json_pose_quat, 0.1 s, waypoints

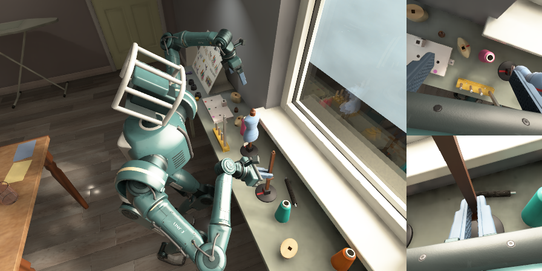R 474 -10 147, 78 37 -51, 43 -90 1, 10. L 305 404 334, 29 19 -94, 56 -83 1, 110. Base. Camera 391 -597 941, -20 68 -71, 98 20 -8
{"right": {"position": [0.474, -0.010, 0.147], "rotation": [0.106, -0.847, -0.193, -0.484], "gripper": 0.010}, "left": {"position": [0.305, 0.404, 0.334], "rotation": [0.049, -0.940, -0.291, -0.169], "gripper": 0.110}, "base": [0.000, 0.000, 0.000]}

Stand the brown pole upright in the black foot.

{"right": {"position": [0.474, -0.009, 0.145], "rotation": [0.106, -0.848, -0.193, -0.483], "gripper": 0.000}, "left": {"position": [0.306, 0.404, 0.334], "rotation": [0.048, -0.941, -0.290, -0.169]}}
